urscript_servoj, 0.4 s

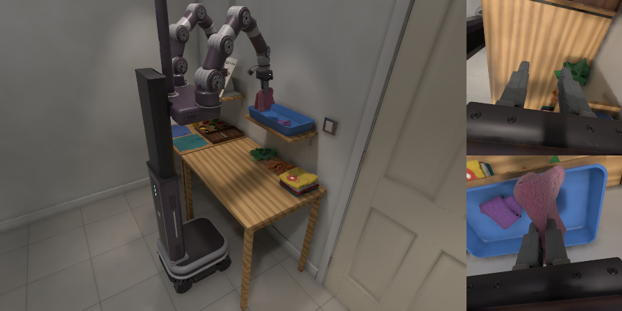R joints -16 30 5 100 -4 36 19, 500 -77 515, 16 0 -99, -1 100 0, 11. L joints 12 11 29 109 4 32 -106, 383 251 470, -1 -4 -100, 100 0 -1, 41. Torso joints 992. Base. Camera -498 -1235 951, 48 72 -50, 84 -55 2
servoj([-0.2733, 0.5223, 0.0893, 1.7405, -0.0769, 0.6345, 0.3249]) # right
rq_move(226) # right
servoj([0.2154, 0.1960, 0.5062, 1.9031, 0.0682, 0.5508, -1.8454]) # left
rq_move(143) # left
set_torso([0.992])
set_base([0.000, 0.000, 0.0000])

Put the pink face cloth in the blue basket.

servoj([-0.3210, 0.5939, 0.0677, 1.6418, -0.0793, 0.6806, 0.3809]) # right
rq_move(237) # right
servoj([0.2155, 0.1991, 0.5056, 1.8993, 0.0681, 0.5522, -1.8450]) # left
set_base([0.000, 0.000, 0.0001])
